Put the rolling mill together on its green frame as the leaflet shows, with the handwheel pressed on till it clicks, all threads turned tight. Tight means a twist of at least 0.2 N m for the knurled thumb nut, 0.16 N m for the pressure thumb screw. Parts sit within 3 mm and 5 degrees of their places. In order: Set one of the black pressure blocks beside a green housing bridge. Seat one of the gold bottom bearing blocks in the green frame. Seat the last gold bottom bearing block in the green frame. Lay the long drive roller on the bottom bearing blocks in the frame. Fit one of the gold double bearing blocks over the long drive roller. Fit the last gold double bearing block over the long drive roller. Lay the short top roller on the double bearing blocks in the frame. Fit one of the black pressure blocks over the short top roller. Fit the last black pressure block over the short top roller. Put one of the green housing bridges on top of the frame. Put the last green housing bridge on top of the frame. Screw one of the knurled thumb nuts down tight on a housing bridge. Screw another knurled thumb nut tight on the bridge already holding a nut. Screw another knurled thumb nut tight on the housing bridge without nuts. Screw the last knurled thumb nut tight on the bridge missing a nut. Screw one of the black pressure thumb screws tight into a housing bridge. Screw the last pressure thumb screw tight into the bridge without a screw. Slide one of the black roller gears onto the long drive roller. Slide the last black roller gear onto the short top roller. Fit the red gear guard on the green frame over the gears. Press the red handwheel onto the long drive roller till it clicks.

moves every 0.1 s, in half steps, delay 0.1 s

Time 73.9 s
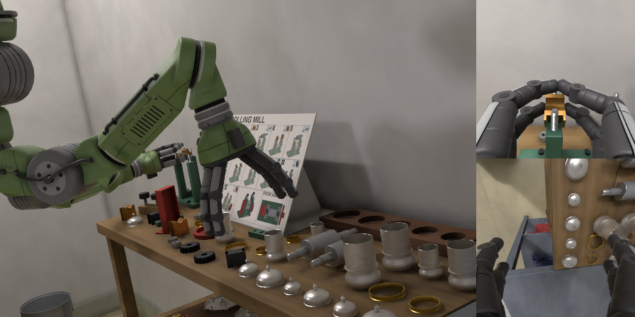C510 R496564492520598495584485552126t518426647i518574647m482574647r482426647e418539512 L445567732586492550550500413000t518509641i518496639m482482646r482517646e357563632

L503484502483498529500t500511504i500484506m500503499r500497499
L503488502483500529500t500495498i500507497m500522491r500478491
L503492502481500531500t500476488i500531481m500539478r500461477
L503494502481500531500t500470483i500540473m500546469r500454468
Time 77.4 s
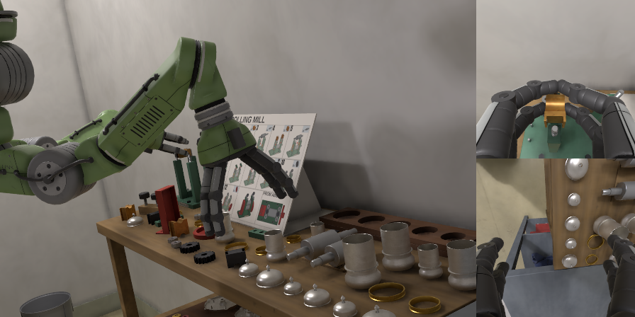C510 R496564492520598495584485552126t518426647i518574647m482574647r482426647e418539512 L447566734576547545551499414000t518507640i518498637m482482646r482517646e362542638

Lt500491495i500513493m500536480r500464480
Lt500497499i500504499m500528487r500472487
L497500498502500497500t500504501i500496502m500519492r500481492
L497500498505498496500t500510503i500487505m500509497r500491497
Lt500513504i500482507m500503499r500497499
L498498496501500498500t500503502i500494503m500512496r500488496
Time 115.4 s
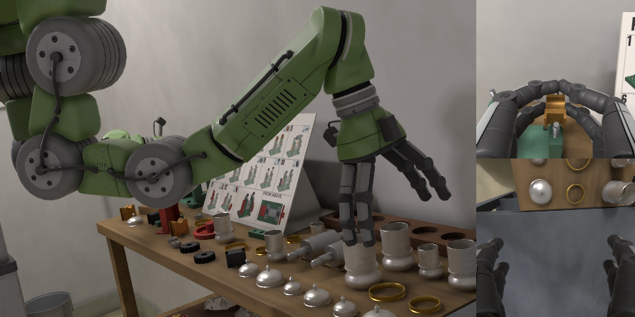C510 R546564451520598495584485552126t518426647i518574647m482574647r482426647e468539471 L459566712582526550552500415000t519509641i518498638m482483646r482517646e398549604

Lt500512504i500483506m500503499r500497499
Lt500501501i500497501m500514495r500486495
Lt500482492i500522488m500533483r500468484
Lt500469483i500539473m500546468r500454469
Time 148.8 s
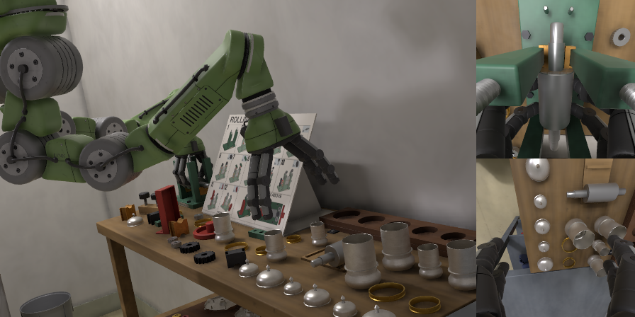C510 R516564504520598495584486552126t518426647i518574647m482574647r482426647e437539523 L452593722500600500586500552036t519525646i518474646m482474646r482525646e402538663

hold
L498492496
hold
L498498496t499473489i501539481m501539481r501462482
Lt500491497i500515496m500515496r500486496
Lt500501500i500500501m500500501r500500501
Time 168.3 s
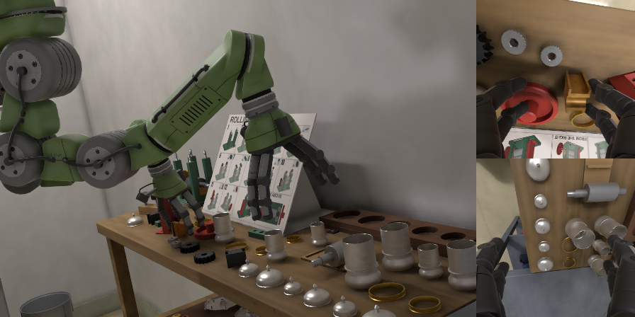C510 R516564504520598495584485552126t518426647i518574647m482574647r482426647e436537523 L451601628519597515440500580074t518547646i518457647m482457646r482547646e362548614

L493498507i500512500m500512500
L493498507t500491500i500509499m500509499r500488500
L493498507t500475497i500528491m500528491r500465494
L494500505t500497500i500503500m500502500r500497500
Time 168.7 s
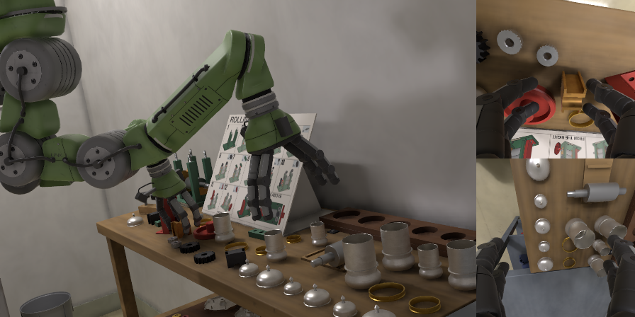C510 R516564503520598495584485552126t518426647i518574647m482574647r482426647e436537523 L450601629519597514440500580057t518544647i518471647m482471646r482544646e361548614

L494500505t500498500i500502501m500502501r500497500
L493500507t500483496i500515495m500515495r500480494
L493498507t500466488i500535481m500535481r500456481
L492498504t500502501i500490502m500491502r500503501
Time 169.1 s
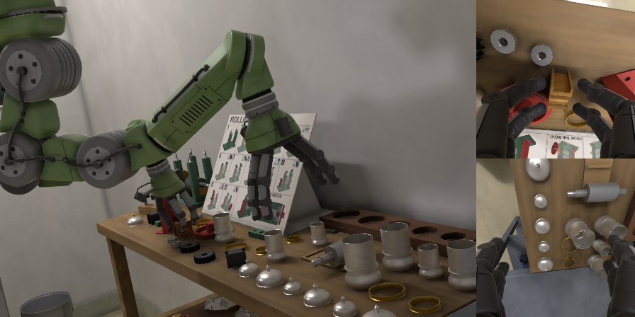C510 R516564503520598495584485552126t518426647i518574647m482574647r482426647e436537523 L449601630519597514440500580031t518530646i518484644m482483644r482527645e360548614

L494498505t500497501i500505500m500506500r500493500
L494498505t500488497i500518493m500519493r500480494
L493500507t500501501i500490502m500491502r500504502
L493500507i500485503m500487502r500506502
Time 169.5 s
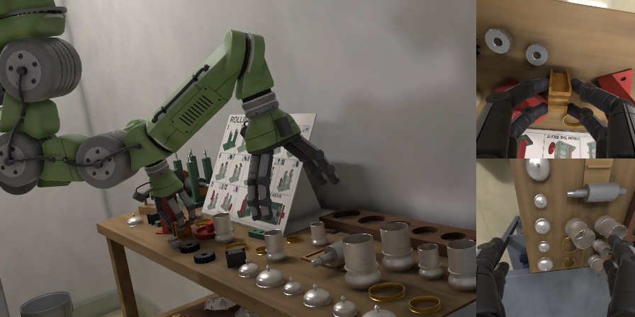C510 R516564503520598495584485552126t518426647i518574647m482574647r482426647e436537523 L448601631519597514440500580021t518523645i518486644m482485645r482521645e360548614

L493500507i500483503m500485502r500507502
Li500492501m500493501r500503501
Li500499500m500499500
Li500503499m500502499
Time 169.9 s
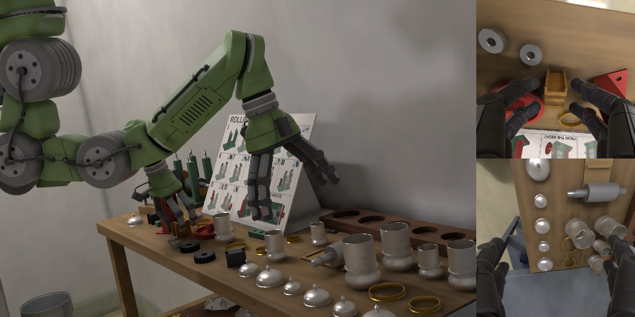C510 R516564503520598495584485552126t518426647i518574647m482574647r482426647e436537523 L447601633519597514440500580039t518526646i518471647m482471647r482527647e359548613

L497498501500504500500r500499499
L496498499500510500500m500502500
L494500498500510500500t500495500i500505500m500504500r500494499
Lr500495500e496508499
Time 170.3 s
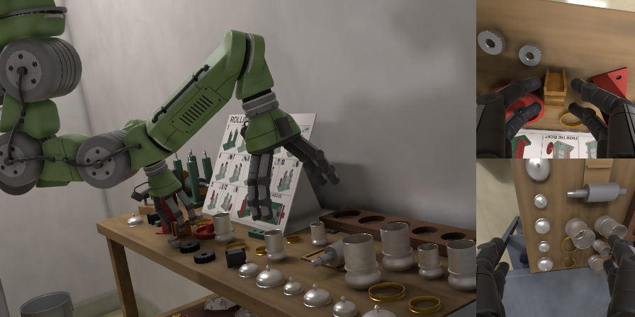C510 R516564503520598495584485552126t518426647i518574647m482574647r482426647e436537523 L447601633520597514443500582037t518526646i518474646m482473646r482526646e358548613

Lt500495500i500504500m500504500
Lt500495500i500505500m500504500r500496500
Lt500496500m500504500r500496500
Lt500495500i500505500m500504500r500496500
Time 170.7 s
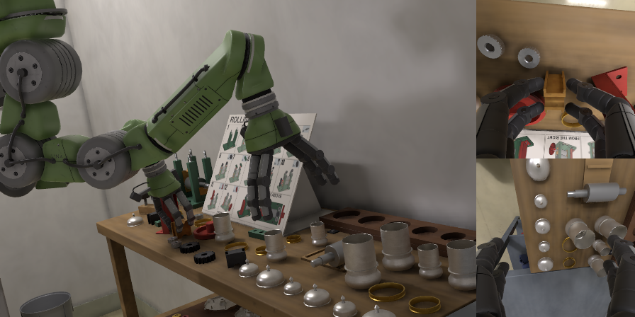C510 R516564503520598495584486552126t518426647i518574647m482574647r482426647e437538523 L447601632520597513445500583026t518520646i518478646m482478646r482521646e358549613

Lt500501500i500499500m500504500r500496500
Lt500494498i500510497m500509497r500491497
Lt500480491i500530486m500528487r500472487
Lt500468482i500544472m500543473r500458472
Lt500466479i500547468m500546469r500455468
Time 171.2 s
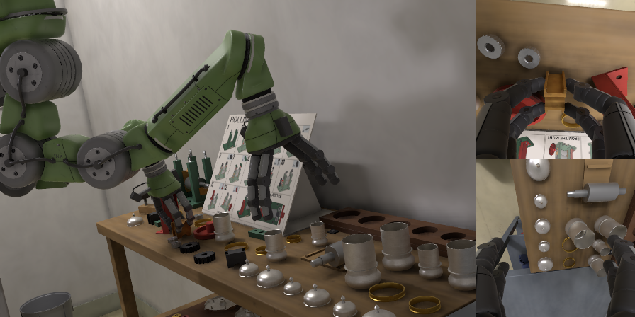C510 R516564503520598495584485552126t518426647i518574647m482574647r482426647e437538523 L447601632520597513445500583019t518517646i518481646m482481646r482517646e358549613

L498496499
L498490499r500456470
L497482501t500468481
L497470501
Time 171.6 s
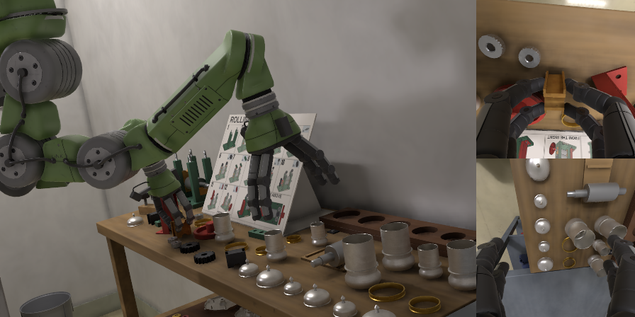C510 R516564504520598495584486552126t518426647i518574647m482574647r482426647e437538523 L446600632520597513445500583018t519516645i518481646m482482645r482516645e358549613

L498456499
L498450499
L497452501
L497464501
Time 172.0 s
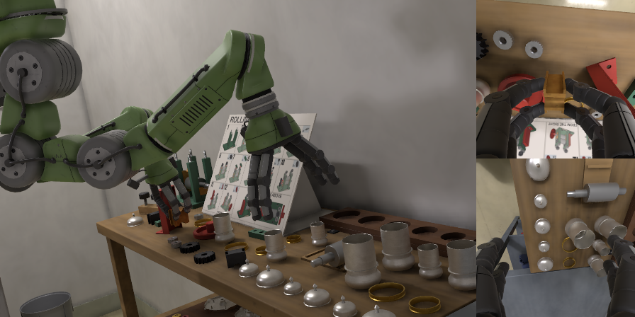C510 R516564504520598495584485552126t518426647i518574647m482574647r482426647e437538523 L446591632520597513445500583018t519516645i518481646m482482645r482516645e359546613

hold
hold
Le506534502
L498496499
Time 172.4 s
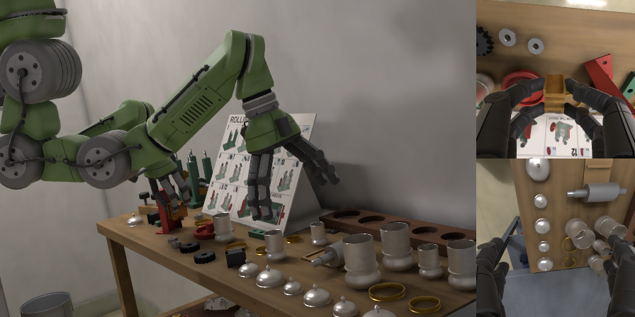C510 R516564503520598495584485552126t518426647i518574647m482574647r482426647e437538523 L446589632520597513445500583018t519516645i518481646m482482645r482516645e359545613

Le504522501
Le502514501
L497498501
hold
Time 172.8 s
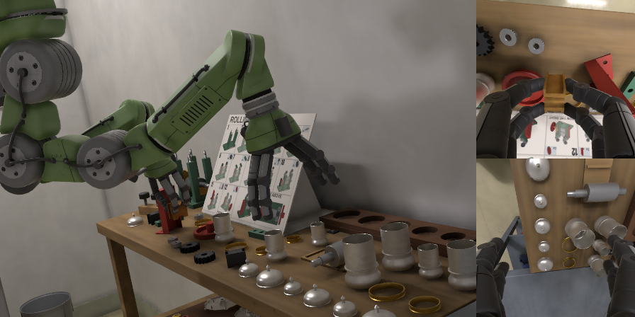C510 R516564504520598495584486552126t518426647i518574647m482574647r482426647e437538523 L447588632520597513445500583018t519516645i518481646m482482645r482516645e360548614

hold
L502476501
L509452501
L515428506
L518416510
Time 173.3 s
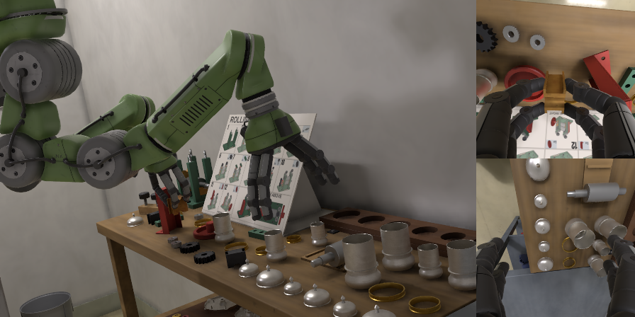C510 R516564504520598495584485552126t518426647i518574647m482574647r482426647e437538523 L448584632520597513445500583018t519516645i518481646m482482645r482516645e362546614

L516424516
L513440523499500502500
L513450548
L514454572499502502500
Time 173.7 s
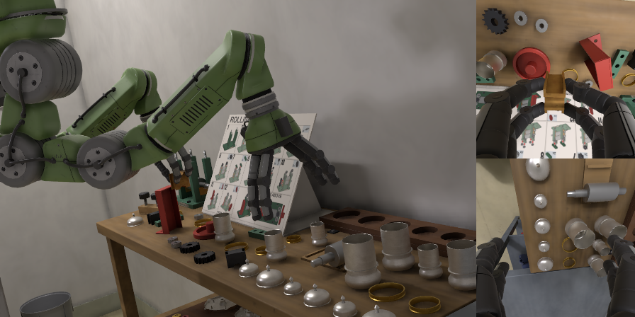C510 R516564503520598495584485552126t518426647i518574647m482574647r482426647e437538523 L451569636519597513445500583018t519516645i518481646m482482645r482516645e371542615

L511462590
L507468599500502500500
L507474604
L507478604
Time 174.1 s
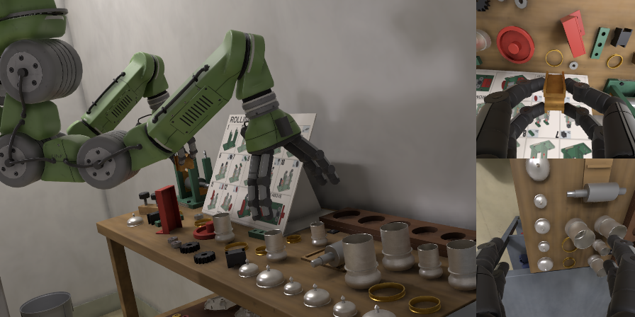C510 R516564503520598495584485552126t518426647i518574647m482574647r482426647e437538523 L455561654518598512446500584018t519516645i518481646m482482645r482516645e381538622

L506484605501502498500
L504488604
L504490604
L504490604502502497500
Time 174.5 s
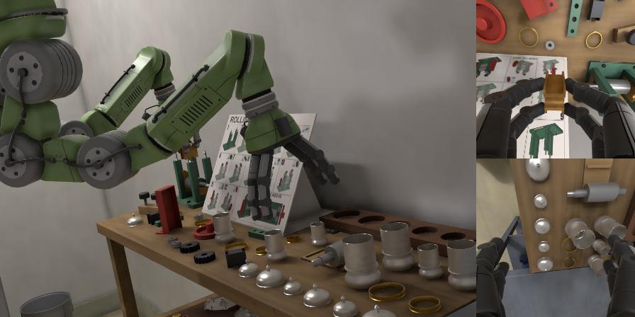C510 R516564504520598495584485552126t518426647i518574647m482574647r482426647e436538523 L457557677519598511447501585018t519516645i518481646m482482645r482516645e389534633

L503492606
L502496603
L502502593503502499500
L500508578
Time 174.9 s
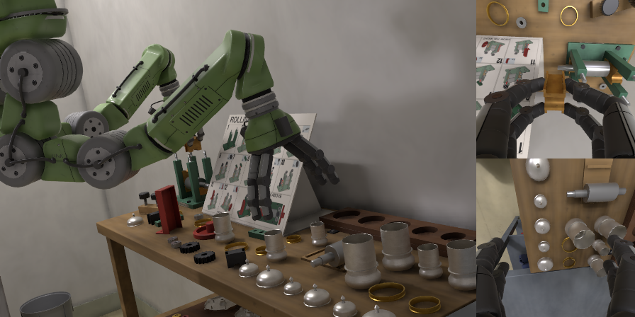C510 R516564504520598495584485552126t518426647i518574647m482574647r482426647e436538523 L458556699519598510448501586018t519516645i518481646m482482645r482516645e396531646

L498518549
L498528525
L497532508
L498528499
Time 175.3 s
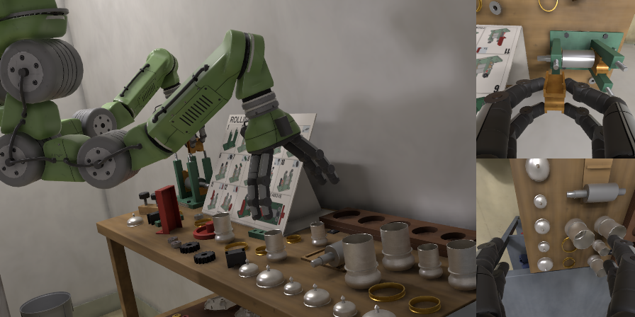C510 R516564504520598495584485552126t518426647i518574647m482574647r482426647e436538523 L458560712519598510449501586018t519516645i518481646m482482645r482516645e398531654

L499516497501500498500
L499506497
hold
hold
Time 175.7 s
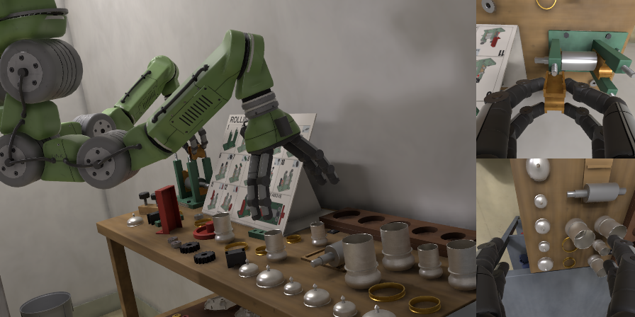C510 R516564504520598495584485552126t518426647i518574647m482574647r482426647e436538523 L458565712520597511449501586018t519516645i518481646m482482645r482516645e398534653

hold
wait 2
L498496496
hold
hold
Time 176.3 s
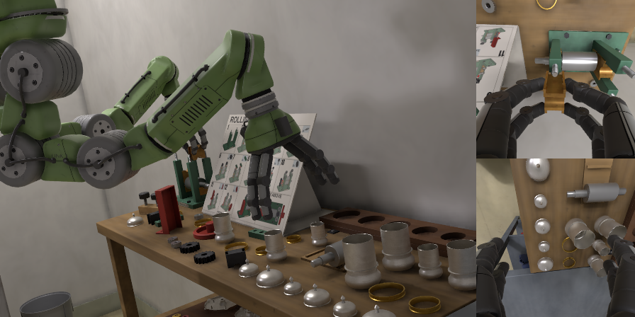C510 R516564504520598495584485552126t518426647i518574647m482574647r482426647e436538523 L458565712520597511449501586018t519516645i518481646m482482645r482516645e397535653

L498496499
hold
L498500499
L498504499501502498500
L498508499
L496510499
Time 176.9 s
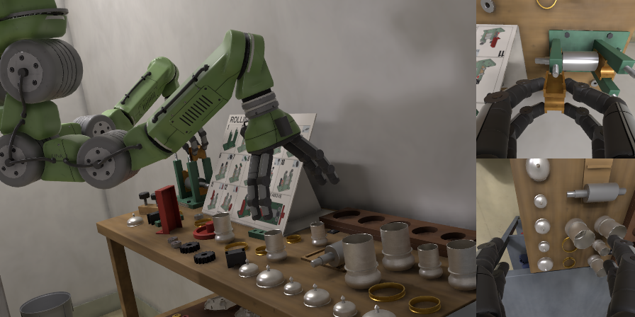C510 R516564504520598495584485552126t518426647i518574647m482574647r482426647e436538523 L458566712521597511450501586018t519516645i518481646m482482645r482516645e397535653

L498506499
L498502499
hold
hold
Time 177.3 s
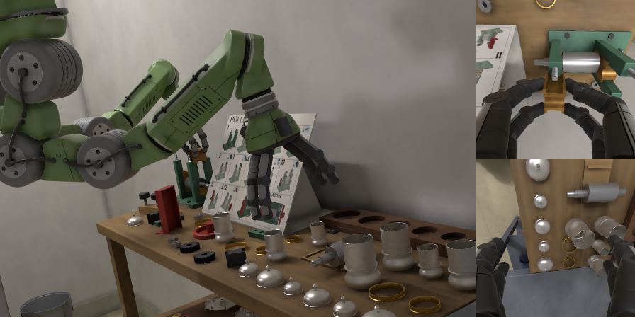C510 R516564504520598495584485552126t518426647i518574647m482574647r482426647e436538523 L458567712521597511450501587018t519516645i518481646m482482645r482516645e397536652

hold
L497516498
L497536498
L497550498
L498550499
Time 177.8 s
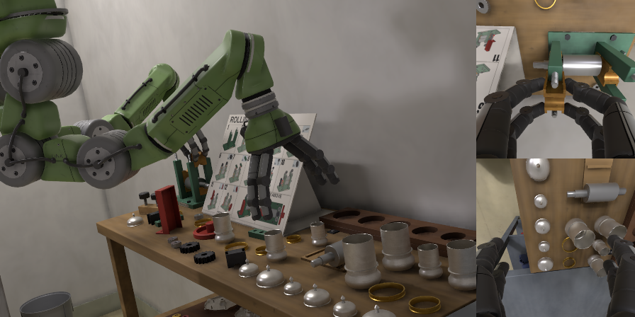C510 R516564504520598495584485552126t518426647i518574647m482574647r482426647e436538523 L458572712520597511450501587018t519516645i518481646m482482645r482516645e396539652

L498548499
L497544498
L498532496499498497500
L497518498
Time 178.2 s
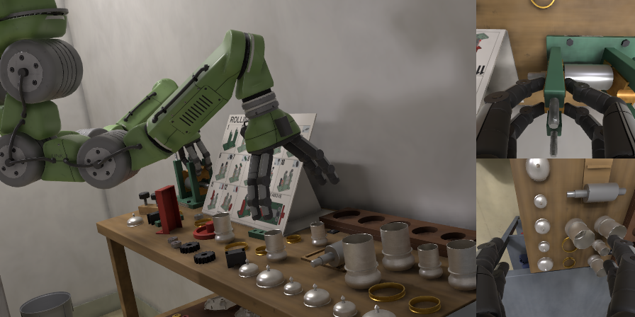C510 R516564504520598495584485552126t518426647i518574647m482574647r482426647e436538523 L458583712520597511450501587018t519516645i518481646m482482645r482516645e395544650

L498506499500500500500
L498500499
hold
hold
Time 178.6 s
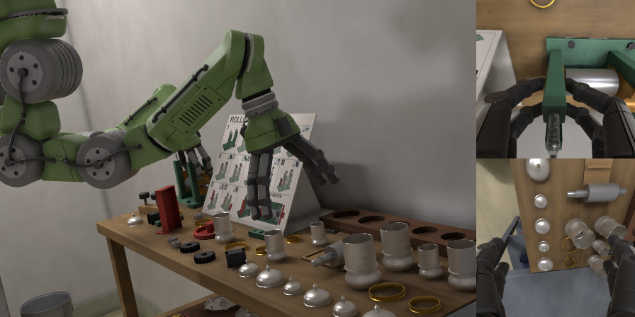C510 R516564504520598495584485552126t518426647i518574647m482574647r482426647e436538523 L458585712521597511449501586018t519516645i518481646m482482645r482516645e395545650

L498500499t500483493i500527488m500526488r500475489
Lt501500500i500501500m500501500r500499500
Lt500501500i500499500m500499500r500501500
Lt500501500i500499500m500499500r500501500
Lt500501500i500499500m500499500r500501500
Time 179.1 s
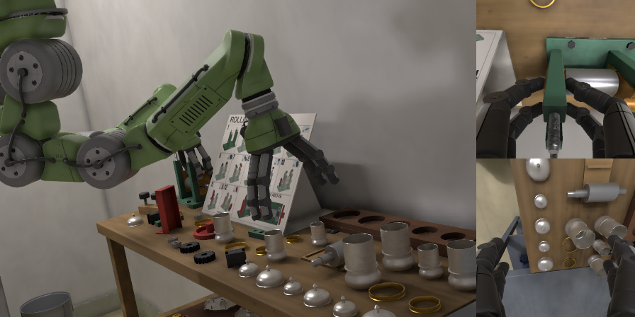C510 R516564503520598495584485552126t518426647i518574647m482574647r482426647e436538523 L458585712521597511449501586023t519518646i518479646m482479646r482518646e395545650

L498496499t500502500i500498500m500498500r500501500
L498476499t500505500i500496500m500496500r500505500
L498452499t500506500i500496500m500496500r500506500
L498428499i500498500m500498500
L497416498
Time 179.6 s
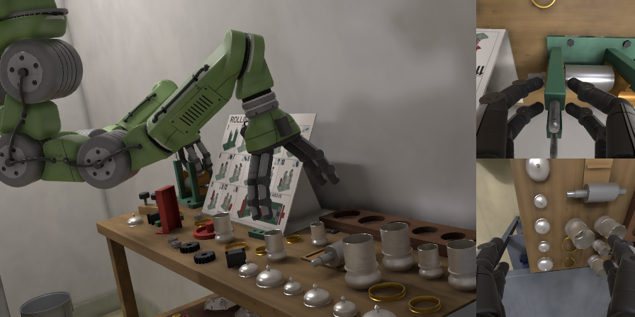C510 R516564504520598495584486552126t518426647i518574647m482574647r482426647e436538523 L458581712521597511449501586031t519523646i518476646m482476646r482523646e395543650

L497418498
L492430497t500503500i500496500m500496500r500504500
L479452488t500509500i500491500m500491500r500509500
L464472478t500509500i500491500m500490500r500509500
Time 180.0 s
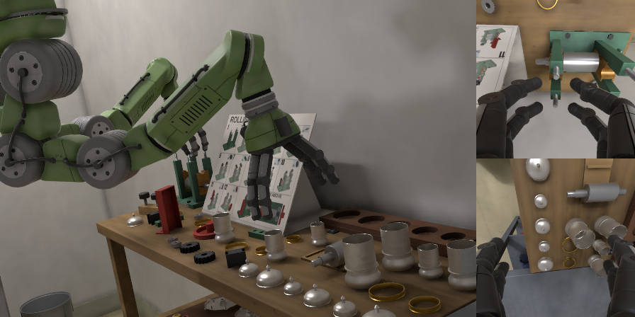C510 R516564504520598495584485552126t518426647i518574647m482574647r482426647e436538523 L458564711521597511449501586036t519526646i518474647m482475646r482526646e397534652

L455488470
L452498460i500497500
L466508440
L484514424498500503500
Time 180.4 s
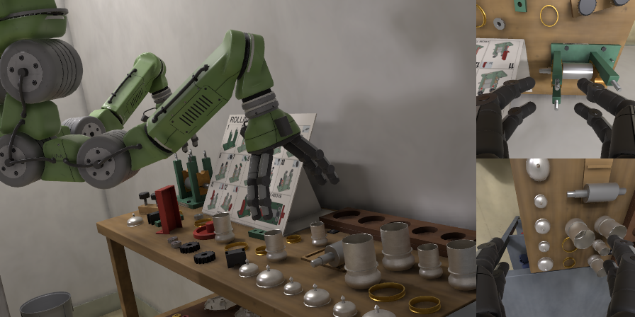C510 R516564504520598495584486552126t518426647i518574647m482574647r482426647e436538523 L449560705521597512449501586053t519534646i518466647m482465646r482534646e390535646

L504518409495500507500
L520522400495498507500
L531524398495498507500
L534526400494500505500e500508461
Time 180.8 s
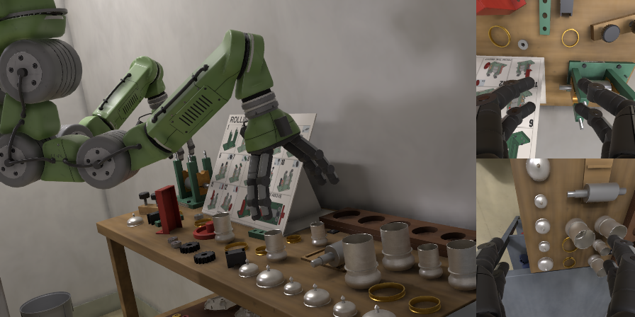C510 R516564504520598495584486552126t518426647i518574647m482574647r482426647e436538523 L449564686518598511449500586053t519535646i518466647m482465646r482535646e386538635

L534524400494500505500e502508465
L534524400e504506466
L536524401497500505500e507504471
L536524401495500507500e512502475
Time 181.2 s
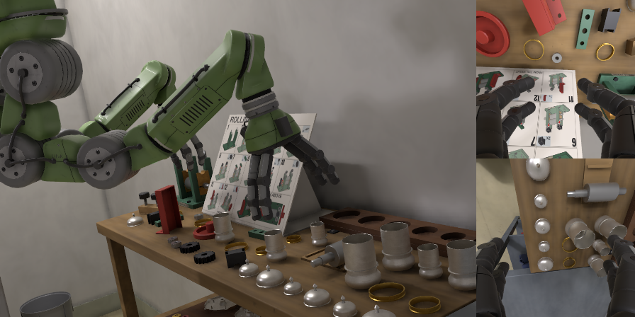C510 R516564504520598495584486552126t518426647i518574647m482574647r482426647e437538523 L457569665515599508448501585053t519535646i518465647m482465646r482535646e386540627

L536522401495500504500
L535522403495500504500
L535524403495500504500
L535524403495498504500
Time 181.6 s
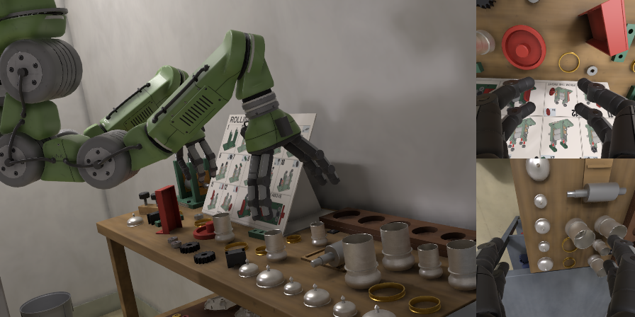C510 R516564503520598495584485552126t518426647i518574647m482574647r482426647e436538523 L465574643510599506448500585053t519535646i518465647m482465646r482535646e389540621

L536522401495498504500
L536522401495500504500
L535522403497500505500
L535522403495500504500
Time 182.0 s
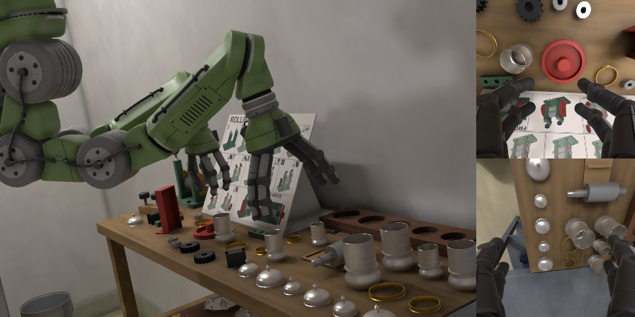C510 R516564503520598495584485552126t518426647i518574647m482574647r482426647e436538523 L473580622506600504447500585053t519535646i518465647m482465646r482535646e395538616

L536522404496500502500e543498469
Re503500499 L540520406496498502500e549498468
L548518419496498502500
L557516437496500502500
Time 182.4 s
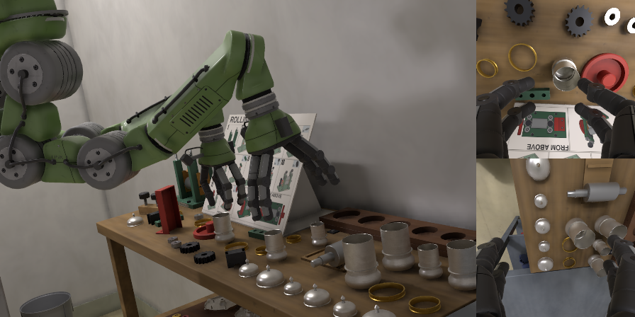C510 R516564503520598495584486552126t518426647i518574647m482574647r482426647e436538523 L481585601502600502446499584053t519535646i518465647m482465646r482535646e405537609

L562514465496500502500
L566508492
L560502512
L546498522
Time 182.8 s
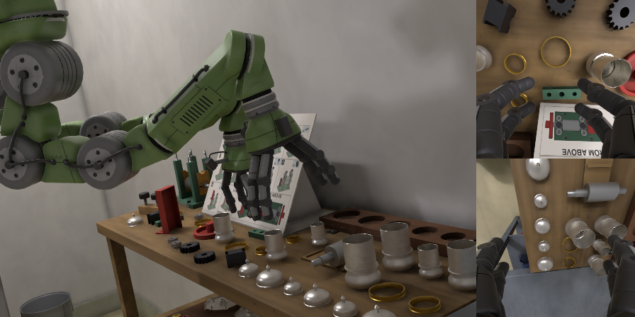C510 R516564503520598495584485552126t518426647i518574647m482574647r482426647e436538523 L495588592499600501446499584053t519535646i518465647m482465646r482535646e419532604

L524498519
hold
hold
L499496502
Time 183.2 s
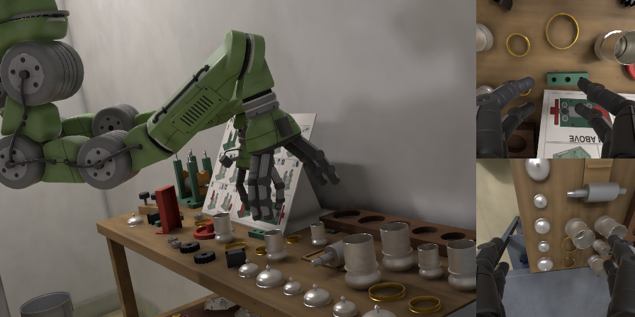C510 R516564503520598495584485552126t518426647i518574647m482574647r482426647e436538523 L501588594499600500446499584053t519535646i518465647m482465646r482535646e425529605

hold
hold
B500495500
B500487500
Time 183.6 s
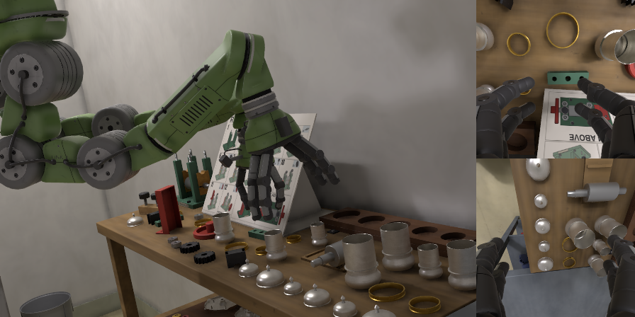C510 R516564503520598495584485552126t518426647i518574647m482574647r482426647e436538523 L501588594500600500446500584053t519535646i518465647m482465646r482535646e425529605

B500477500
B500468499
B500460499
B500454499
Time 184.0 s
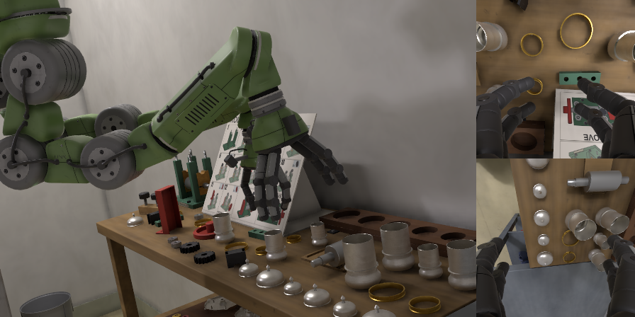C510 R520563497520598494584485552126t518426647i518574647m482574647r482426647e441538516 L505588588500600500446500584053t519535646i518465647m482465646r482535646e429529597

B500449500
B500445499
B500444499
B500444499
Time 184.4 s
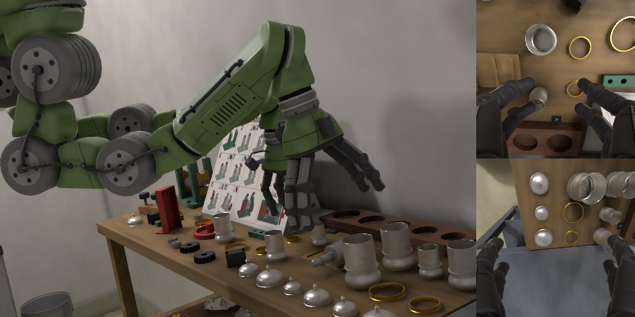C510 R531564477520598495584485552126t518426647i518574647m482574647r482426647e452538497 L517588568500600500446500584053t519535646i518465647m482465646r482535646e440529579

B500446499
B500449499
B500454500
B500460500
